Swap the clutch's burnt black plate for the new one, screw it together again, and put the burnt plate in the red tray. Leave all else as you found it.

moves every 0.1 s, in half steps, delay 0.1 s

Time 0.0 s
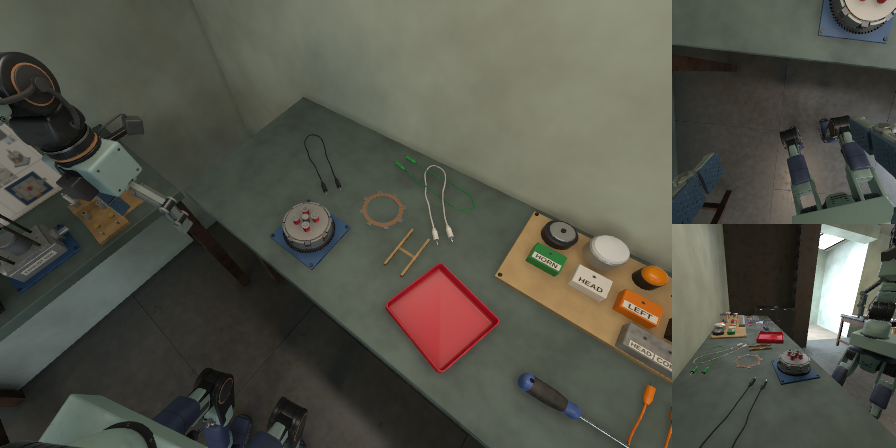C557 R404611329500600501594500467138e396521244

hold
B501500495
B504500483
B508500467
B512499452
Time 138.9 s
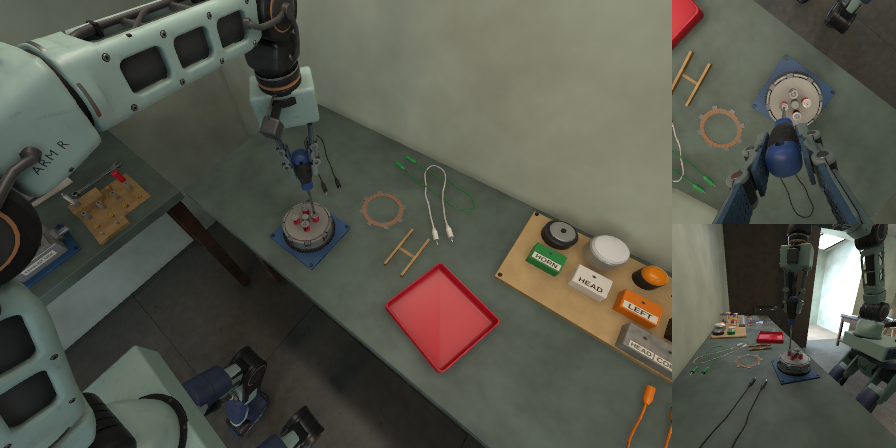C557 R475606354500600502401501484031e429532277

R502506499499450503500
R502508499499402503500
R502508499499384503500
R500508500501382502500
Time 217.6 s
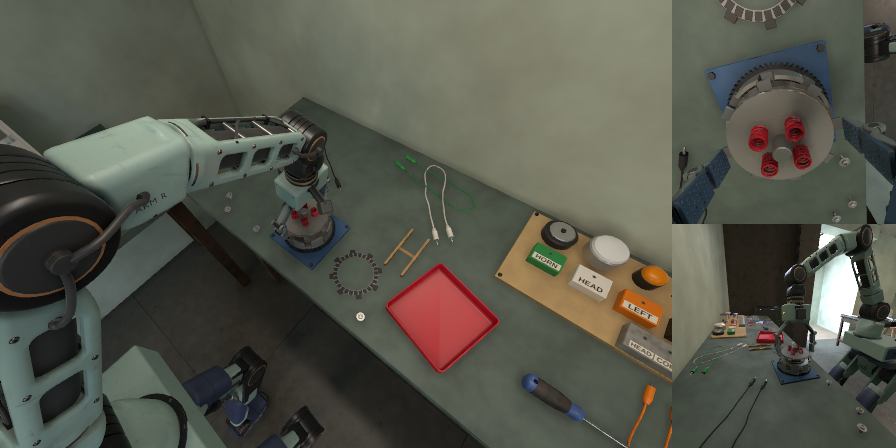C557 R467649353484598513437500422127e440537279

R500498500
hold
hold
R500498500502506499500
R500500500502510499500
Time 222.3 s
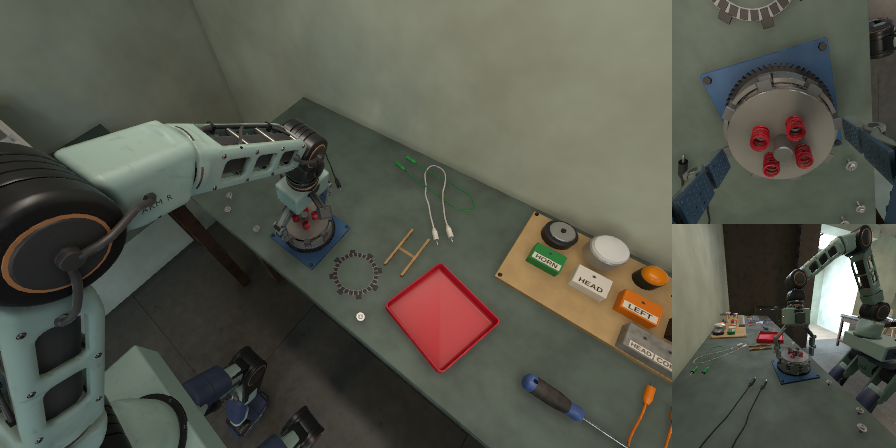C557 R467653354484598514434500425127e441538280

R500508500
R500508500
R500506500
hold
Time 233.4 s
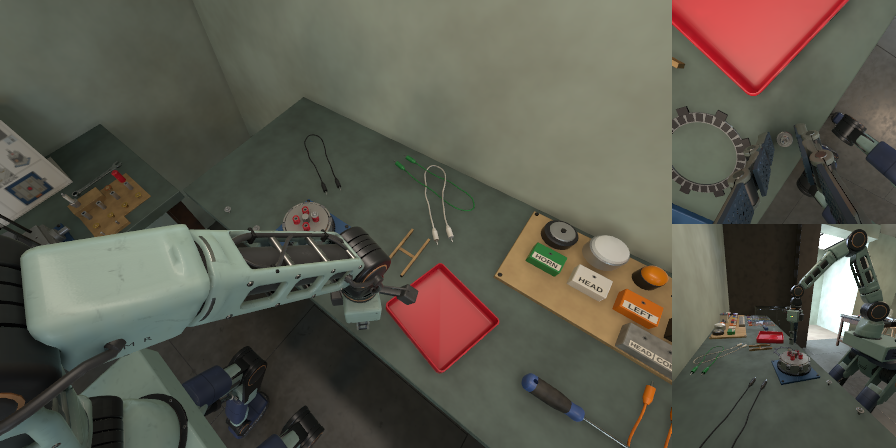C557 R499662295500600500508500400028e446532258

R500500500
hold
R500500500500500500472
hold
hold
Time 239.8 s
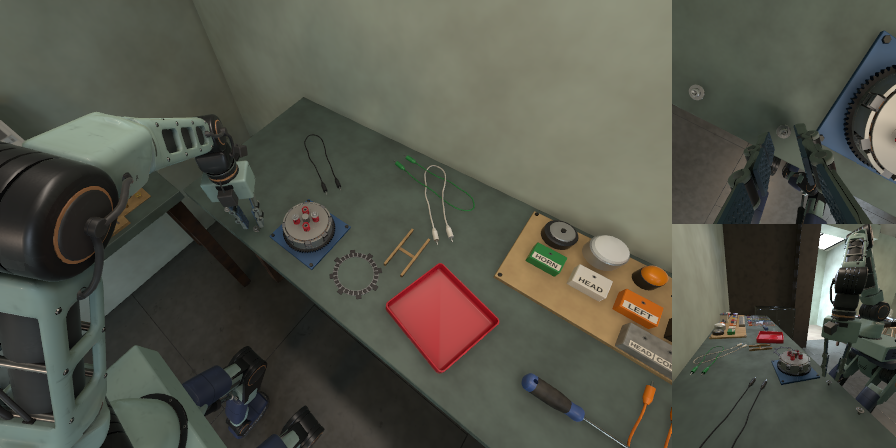C557 R432656356500600500600500508028e438538283

R500500500
hold
R500502500
R503510501
R503518501
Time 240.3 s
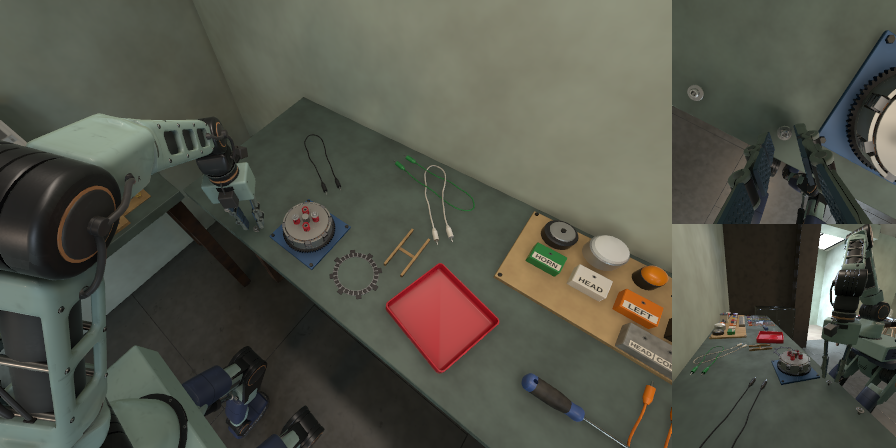C557 R432657356500600500600500507028e438539284

R500522500
R500520500
R500514500
hold
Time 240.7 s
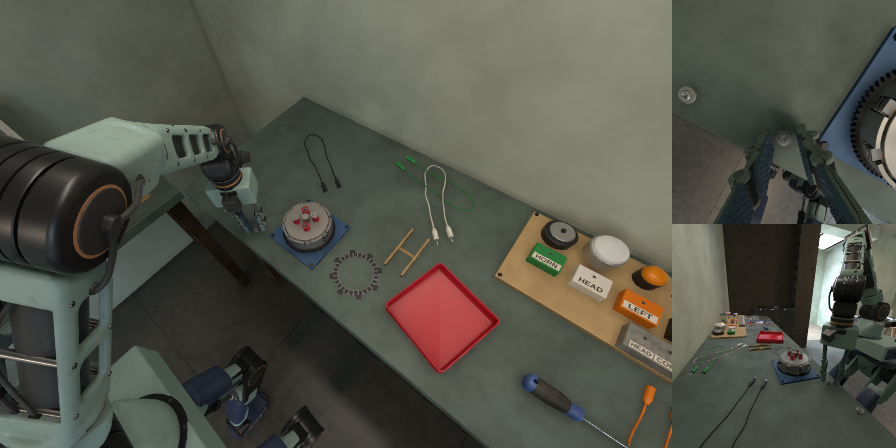C557 R432661356500600500600500507028e439540286

hold
hold
R500500500500500500472
hold
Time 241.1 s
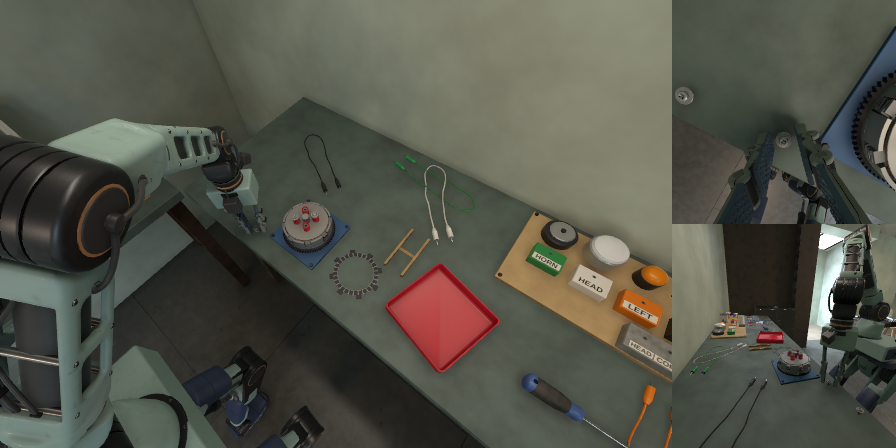C557 R432662356500600500600500507028e439541286

hold
hold
hold
hold
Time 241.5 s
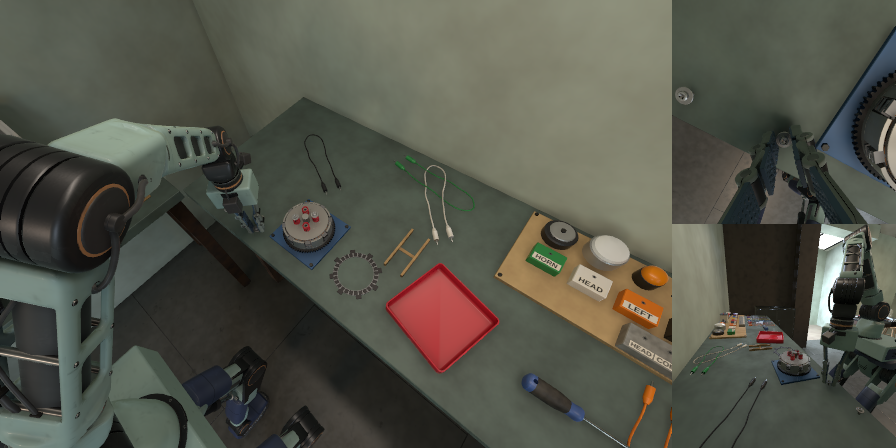C557 R432662356500600500600500507017e439541286

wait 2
R500488500
R500474500
R503452501
R508432502
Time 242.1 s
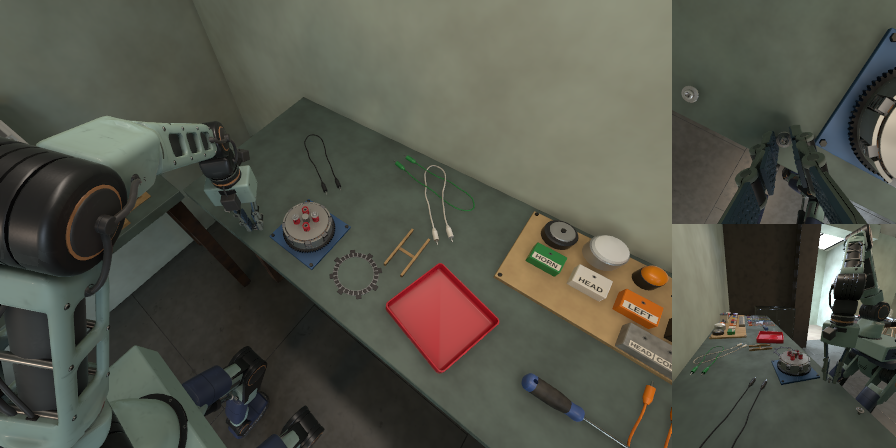C557 R432658356500600500600500507017e438539285

R520412501
R538406503
R565422506
R589446509
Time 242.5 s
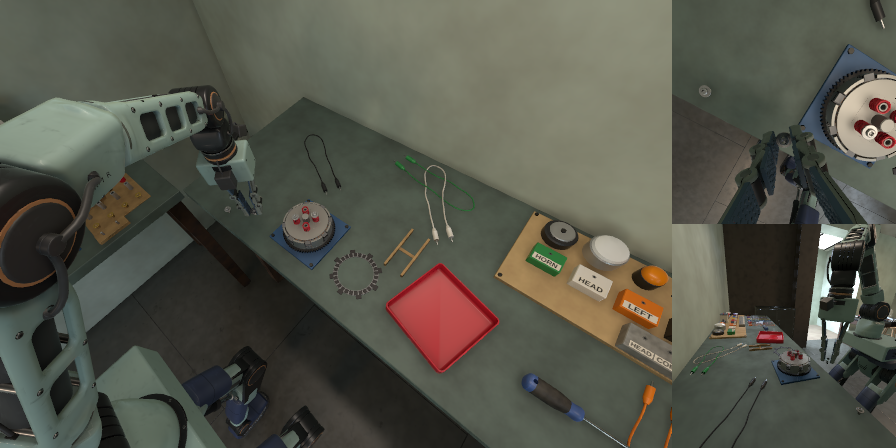C557 R438639357500600500600500507017e436534277

R605476510
R606500509
R592516507e546528510
R572524506
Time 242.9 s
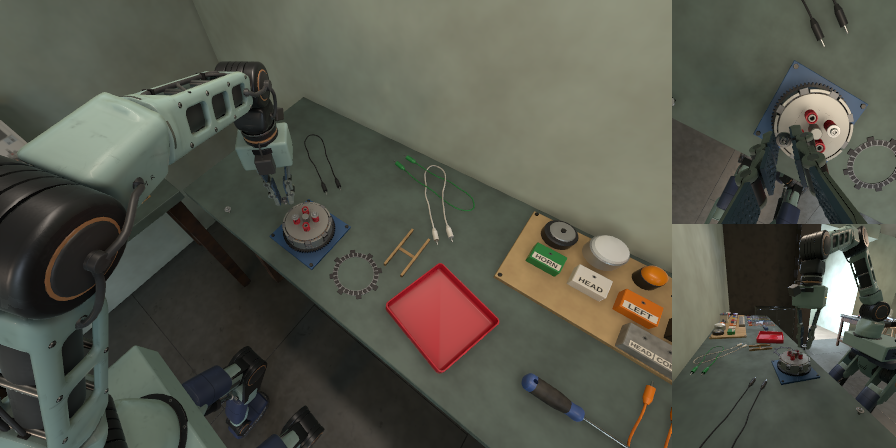C557 R460635358499600500600501507017e443537277

R541528503
R517526500
R503514501
hold
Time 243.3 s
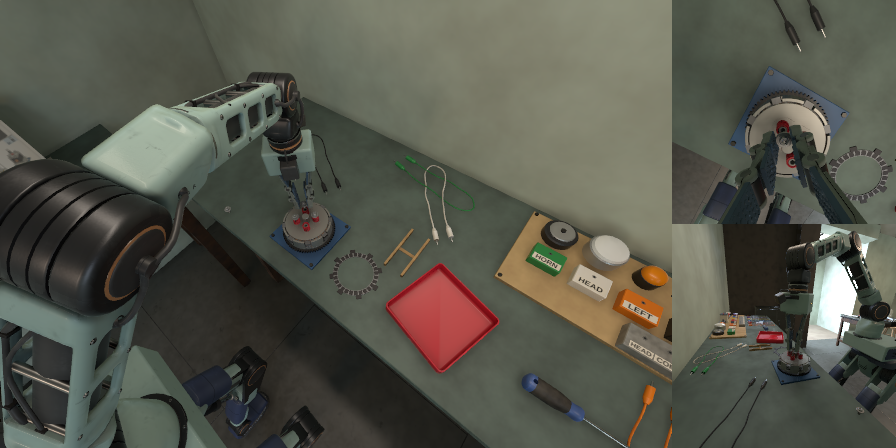C557 R468640359500600500600500507017e449542279

hold
hold
R500502500
R500506500
R500510500
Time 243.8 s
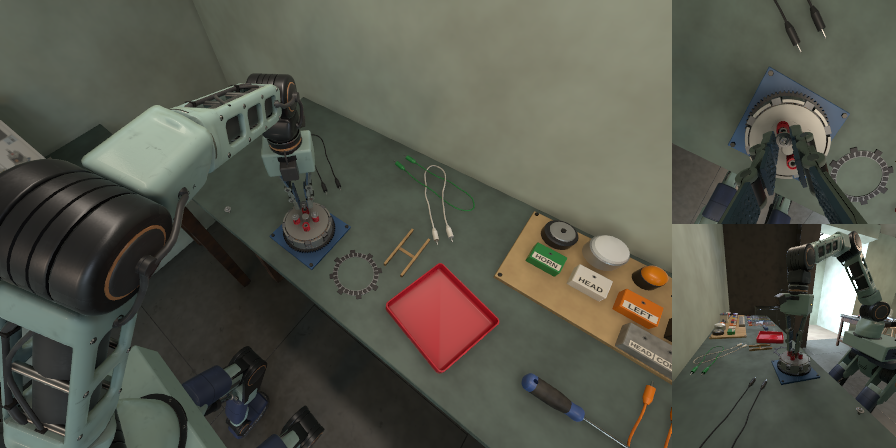C557 R468641359500600500600500507017e449542279

R498512501
R498512501
R500510500
R500510500
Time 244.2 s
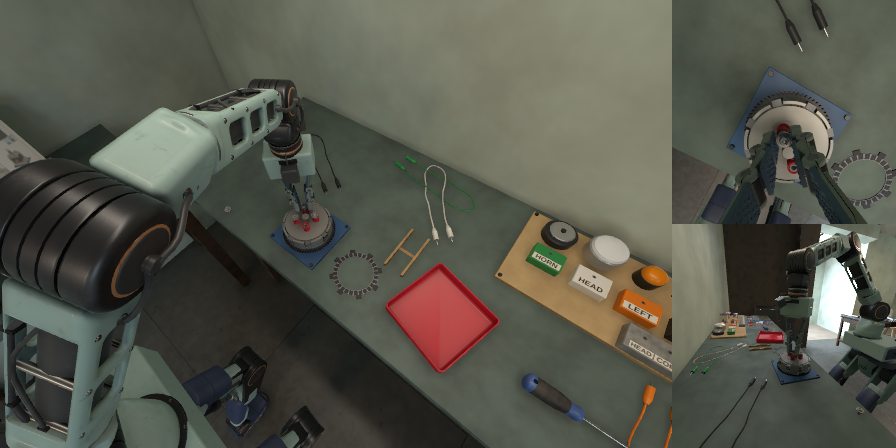C557 R468643359500600500600500507017e449542279

R500508500
R500508500
hold
hold
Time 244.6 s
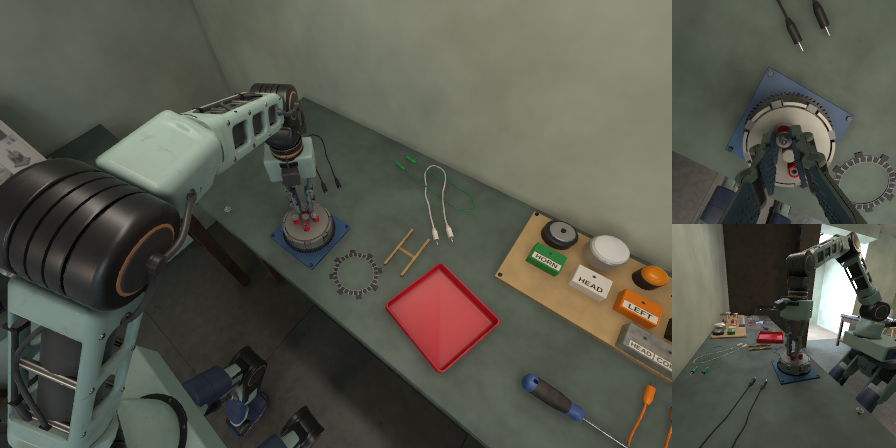C557 R468645359500600500600500507017e450543280

R502500499500500500511
hold
hold
hold
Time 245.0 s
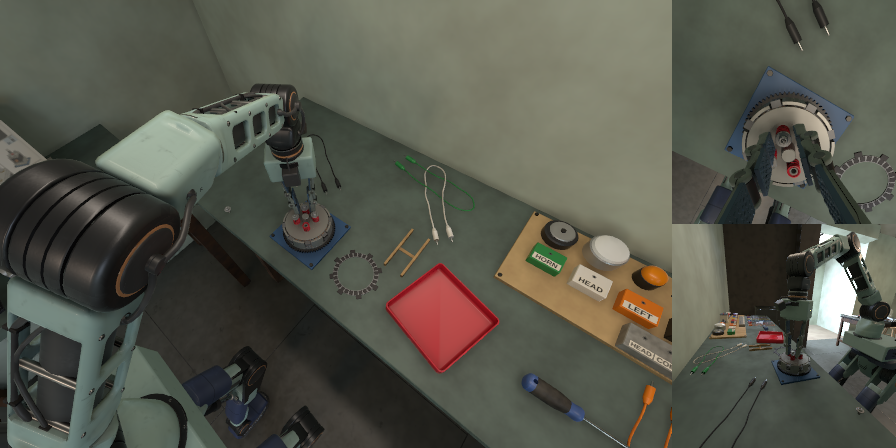C557 R468645359500600500600500507029e450543280

hold
hold
R500488500
R496476501
R476470507
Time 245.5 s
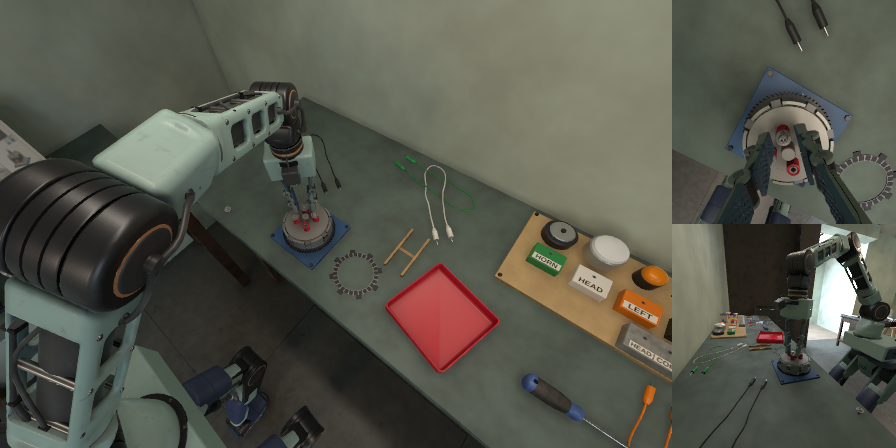C557 R468644359500600500600500507029e449542280

R450472513
R419486520
R397502523
R389510526
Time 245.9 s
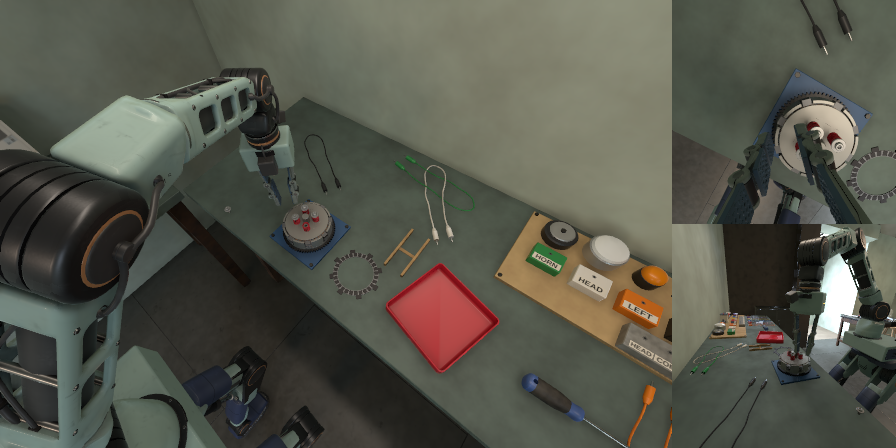C557 R455639362500600500600500507029e444540280

R385512527
R387514527
R387516527e471510535
R387522527e470516538
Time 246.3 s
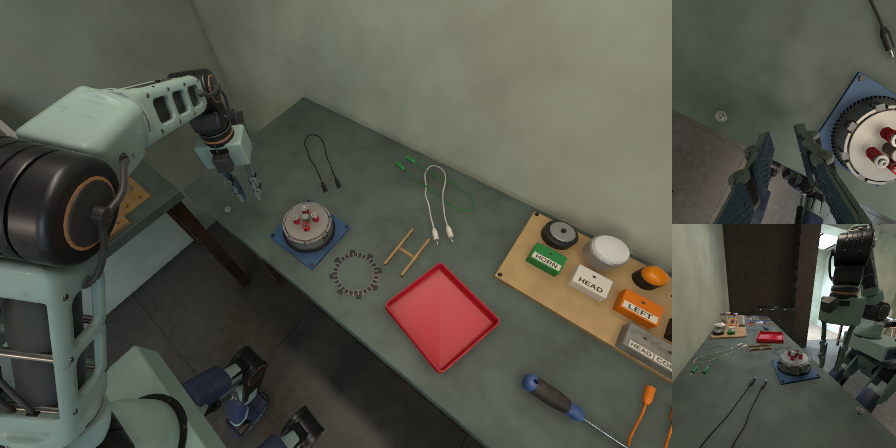C557 R430642368500600500600500507029e436540286

R399532524500500500500e470520541
R422550518
R449560511
R477552506
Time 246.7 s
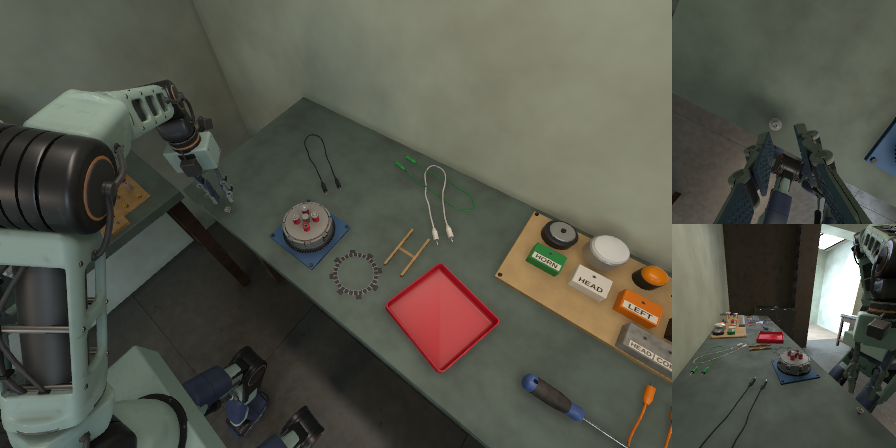C557 R410650373501600499600499507029e430544295

R491534501
R499516498
hold
hold
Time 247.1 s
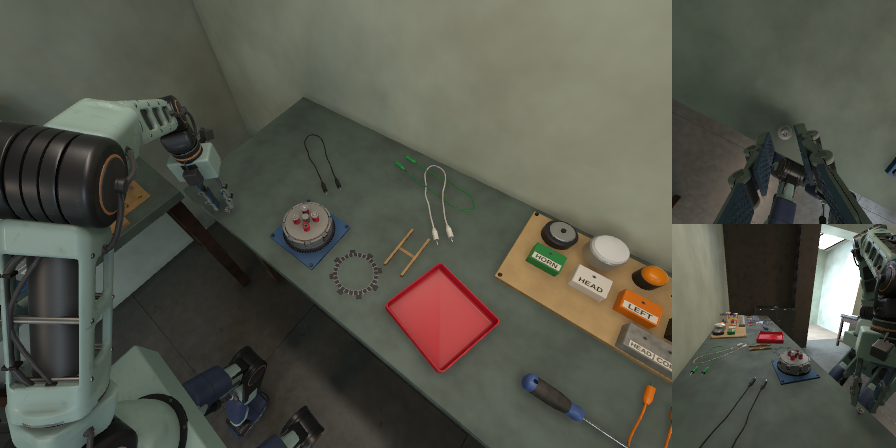C557 R408657374500600500600500507029e429547299

R501498502
R501500502
R501510502
R501518502
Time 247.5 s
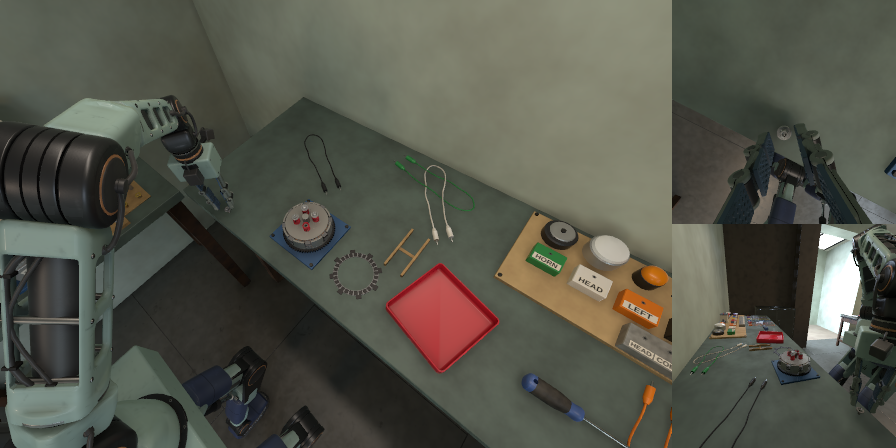C557 R409657374500600500600500508029e429547299

R501522502
R500520500
R499512498
hold
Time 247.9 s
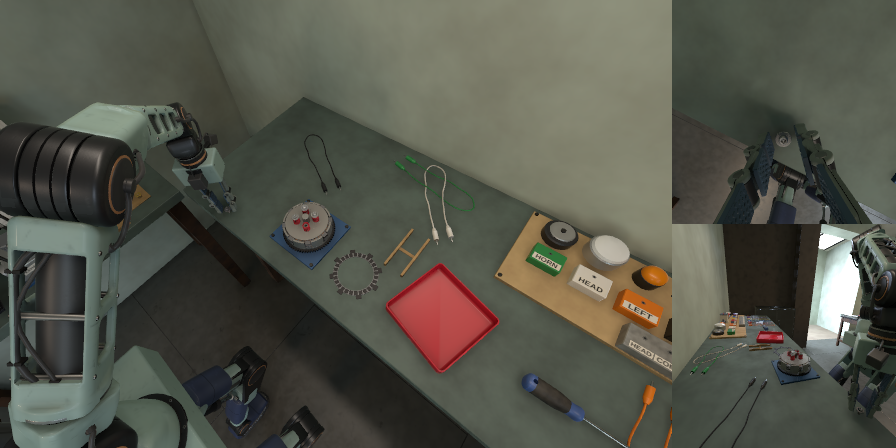C557 R409661374500600500600500508029e429548301

hold
hold
R500500500500500500471
hold
hold
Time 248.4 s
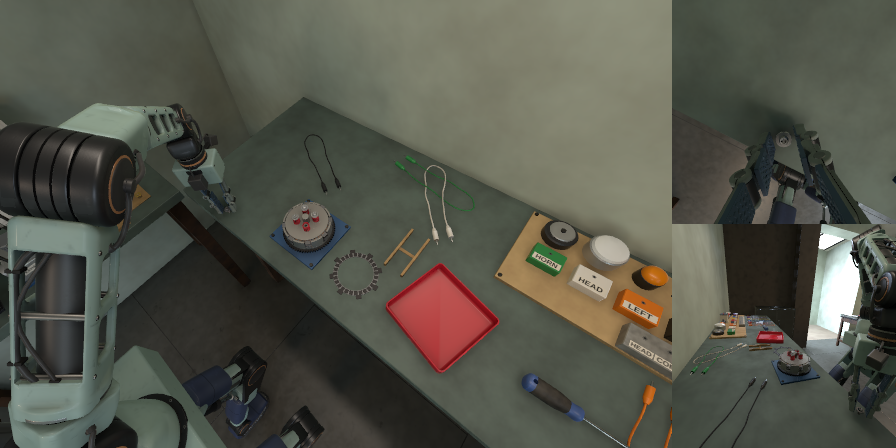C557 R409661374500600500600500508022e429549301

hold
hold
hold
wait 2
R500486500
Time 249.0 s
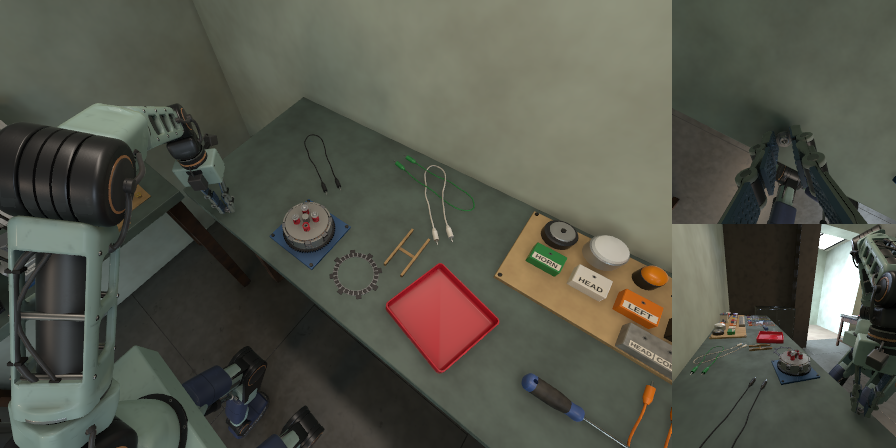C557 R409661374500600500600500508017e429549301

R501468502
R508438497
R520418491
R547408480
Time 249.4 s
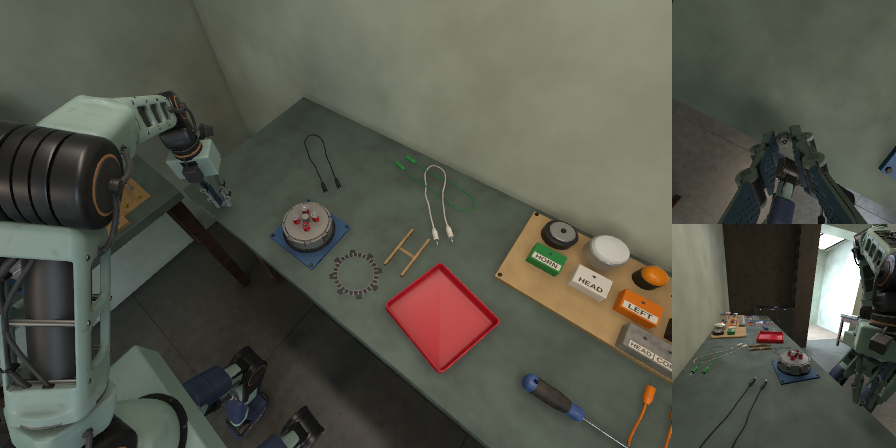C557 R410652374500600500600500507017e429546298

R575412467
R597436457
R611460452498500501500e535476442
R615482452
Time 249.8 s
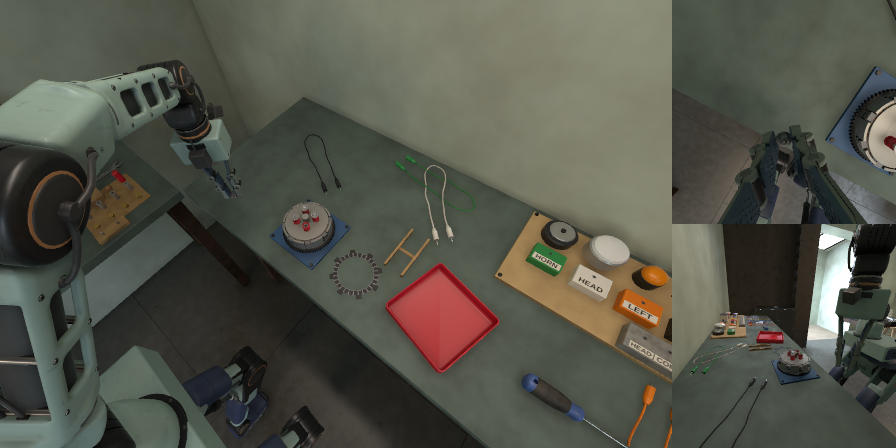C557 R427635366500600500600500507017e432537285

R619494451
R619502451
R618506449
R605514454
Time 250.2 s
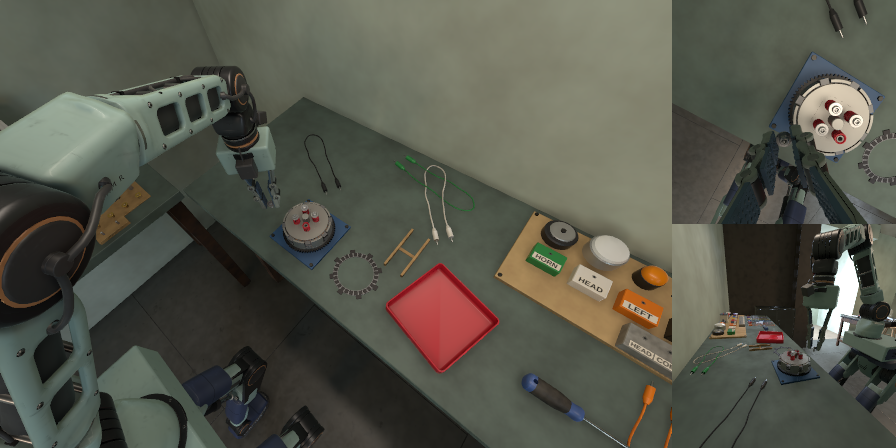C557 R453634355500600500600500508017e439534275

R589520463
R554526477
R525526490
R506516498
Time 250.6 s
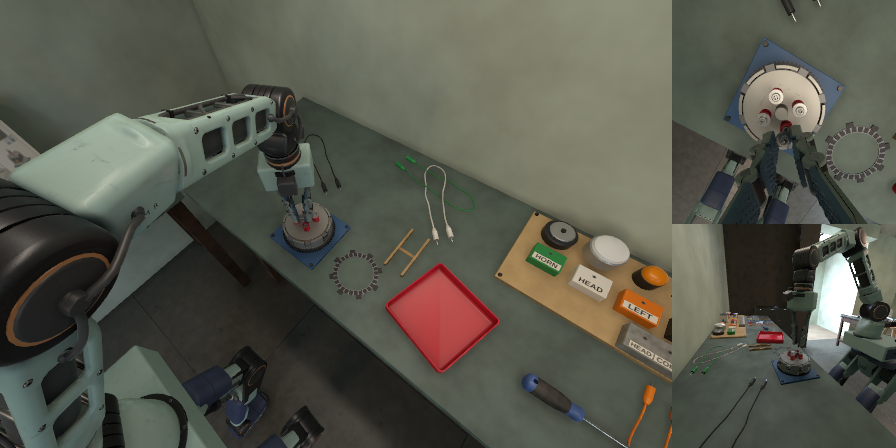C557 R469639347500600500600500507017e445535270

hold
hold
hold
R498504501
R498510501
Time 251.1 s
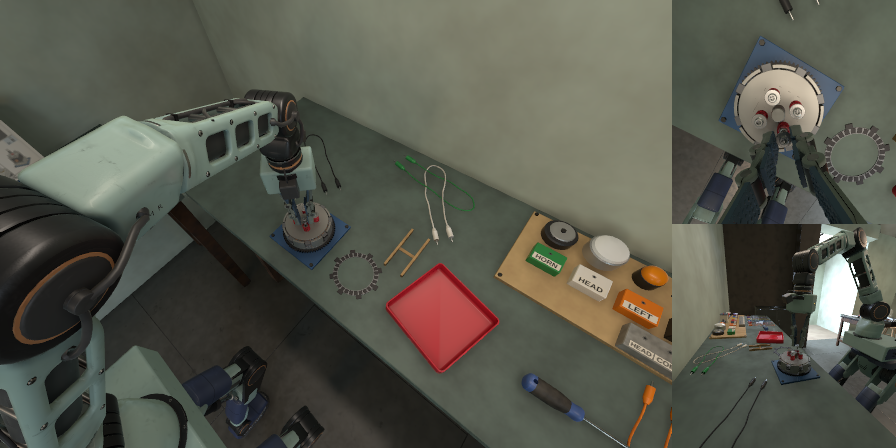C557 R469640347500600500600500507017e445536271

R500512500
R500510500
R499510498
R500510500
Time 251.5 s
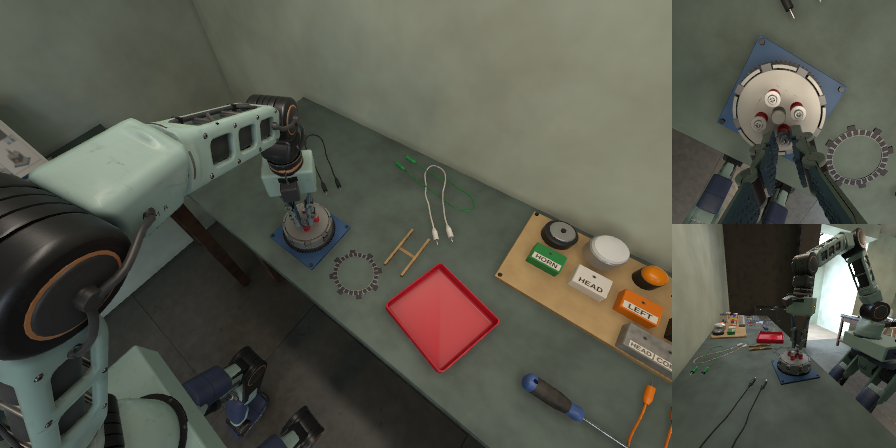C557 R469643347500600500600500507017e446536271

R500508500
R500508500
R500506500
hold
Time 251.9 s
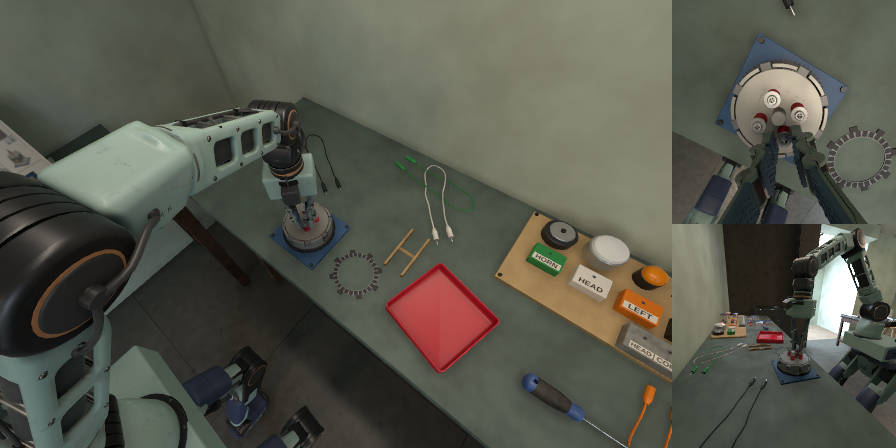C557 R469645347500600500600500507017e446537272

hold
R500500500501500502511
hold
hold
R500500500
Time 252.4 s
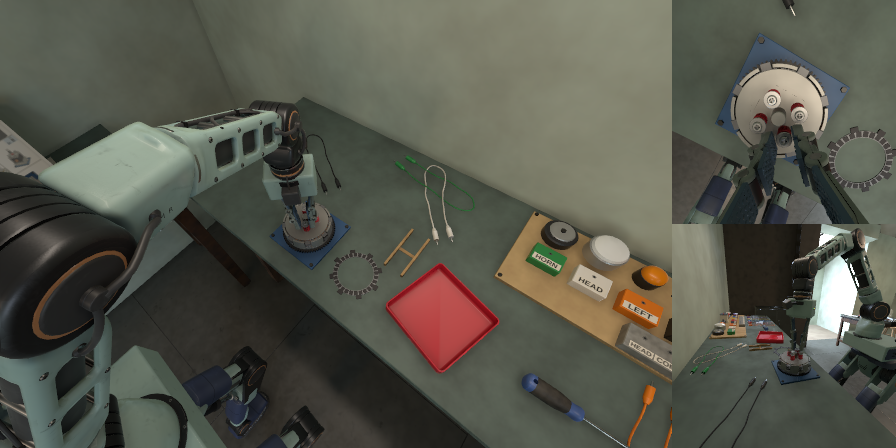C557 R469645347500600500600500507026e447537272

hold
hold
R500486500
R505474497499498498537
R525468480497494495500
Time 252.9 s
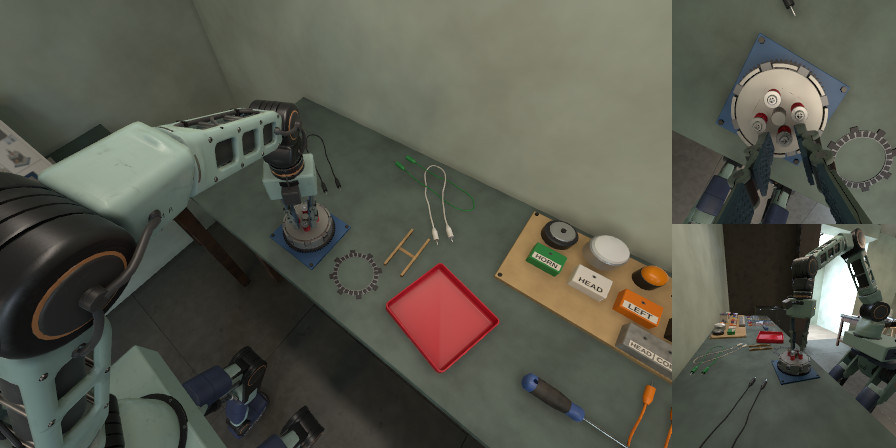C557 R469644347499600500600501507028e446537271

R553474461493488490500e501492477
R578492441491482487500
R595506427487478485500
R600512423484476484500
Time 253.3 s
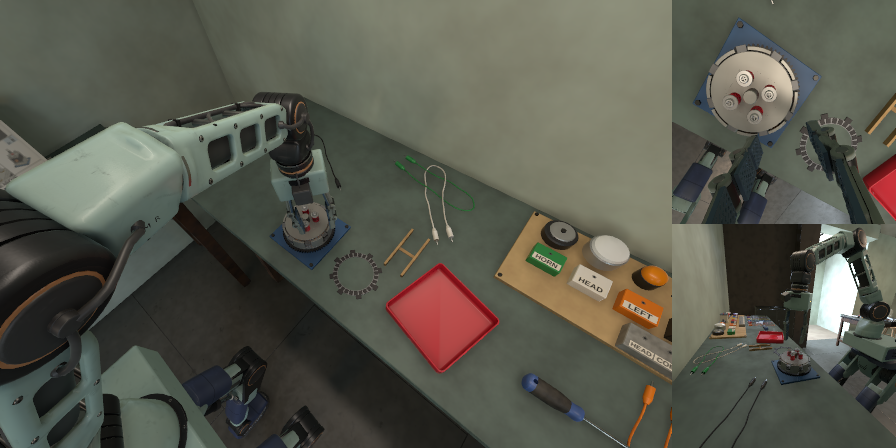C557 R479639339506600496598494516064e446535267

R602514422484476484500
R603516421484476484500
R602514422483478485500
R604514423480478485500e524510486
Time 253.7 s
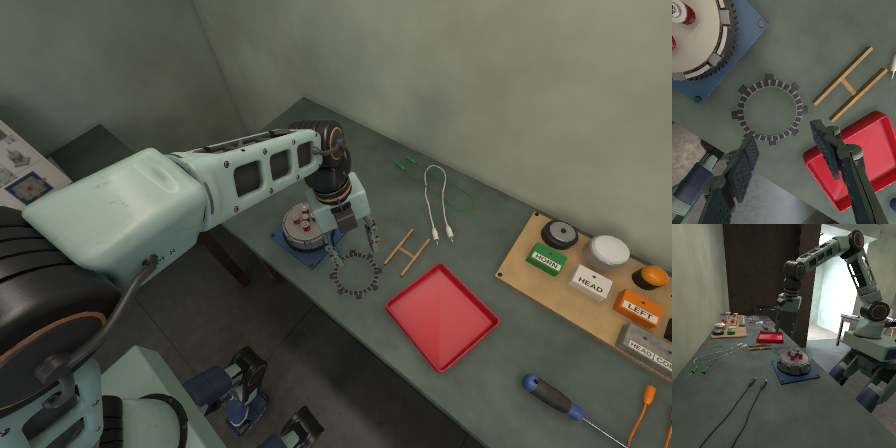C557 R498641324517598488594487532065e449535263

R603514424480478485500e527512486
R603514421480478485500
R602512422480478485500
R602514422479478488500
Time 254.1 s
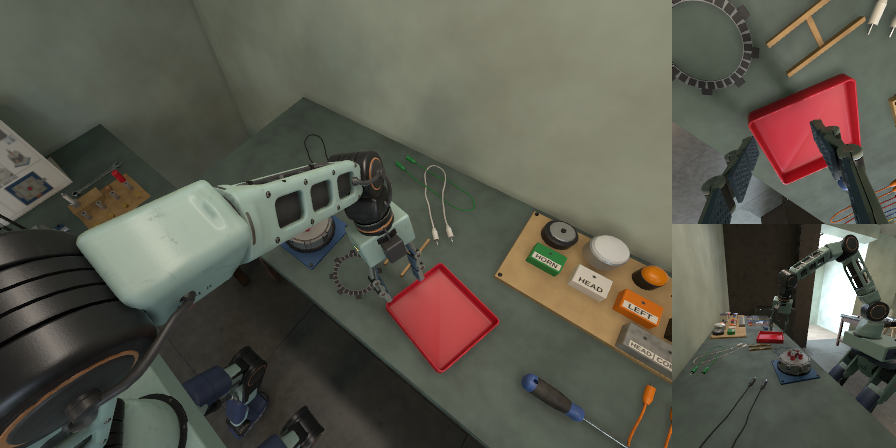C557 R523645304532592477584484552065e455538260

R604514423479478488500
R603512424478480486500
R604512423476480487500
R601514425476480490500e538532491
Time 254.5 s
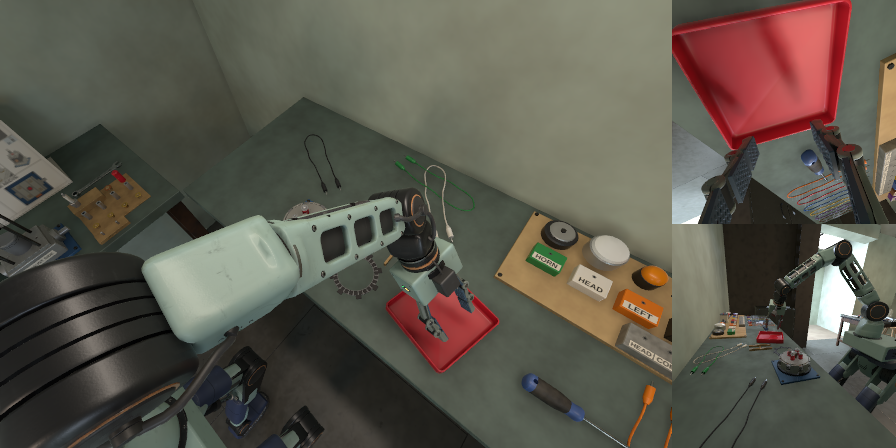C557 R546647287544584468573487567065e461542259

R602514422475480488500e539534490
R593514428478484489500
R579514442482486491500
R553516463488490494500
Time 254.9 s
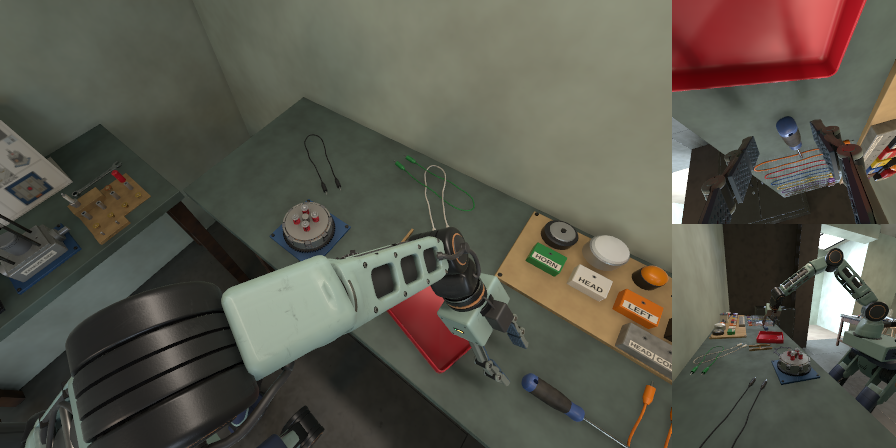C557 R567651270554575461562496578065e469549257

R528516481492494496500
R511510495
hold
hold
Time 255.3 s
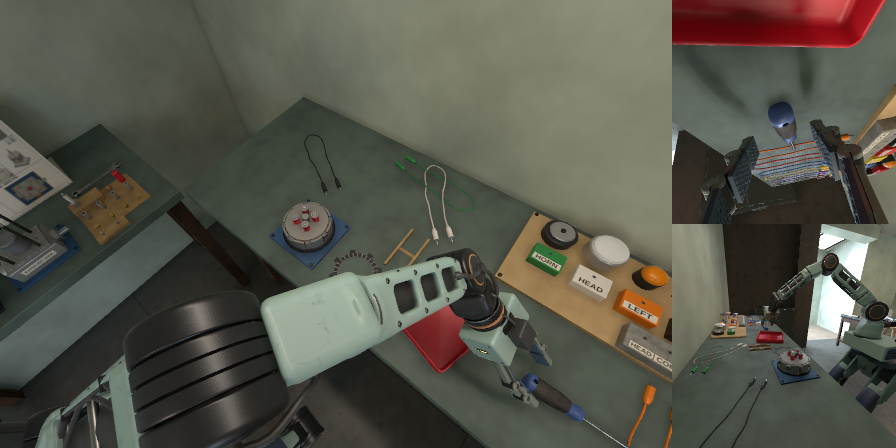C557 R574654264557571459558500581065e473553257

R500502500
hold
R500500500
R502502499
R508510494500502500500
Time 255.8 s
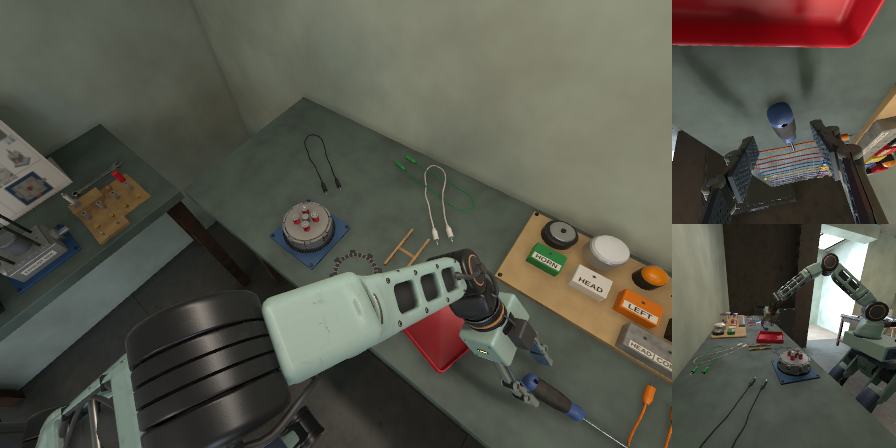C557 R574654264558570459558500581065e473553257

R516520489500504500500
R523528484500504500500
R526528485
R523526484502502499500
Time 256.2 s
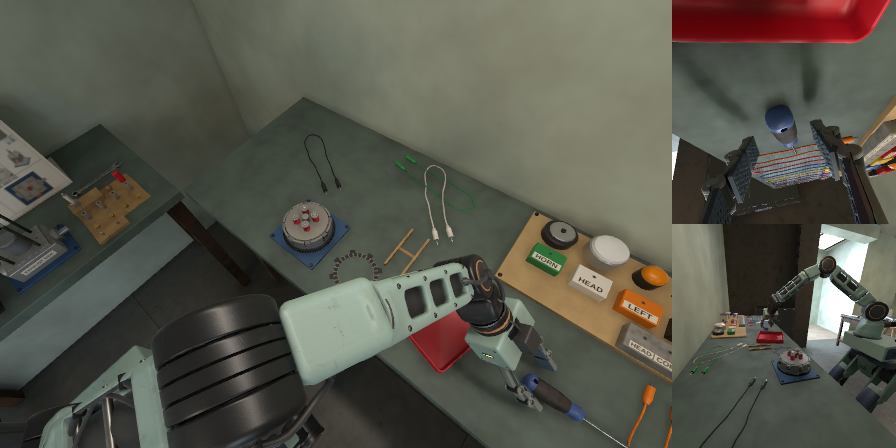C557 R578658262557571457560500580065e476557257

R519522485
R515516490500500500500
R508512494
R505506497
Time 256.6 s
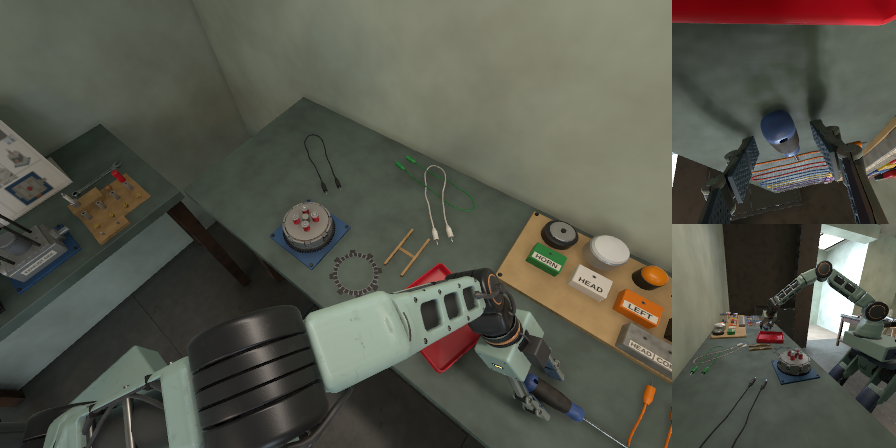C557 R582663259556571457561500579065e479562257

R502500499
hold
R500500500500500500460
R500500500500500500460
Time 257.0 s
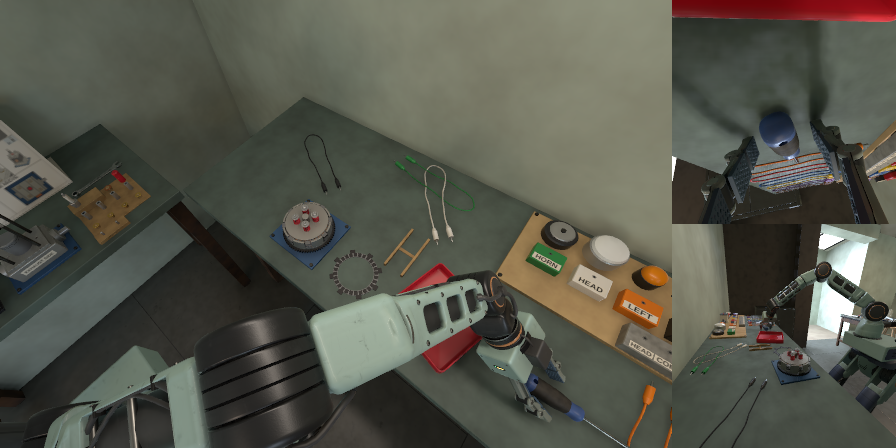C557 R583663259556571457561500579065e480563257

R500500500500500500460
R500500500500500500460
R500500500500500500460
R500500500500500500490
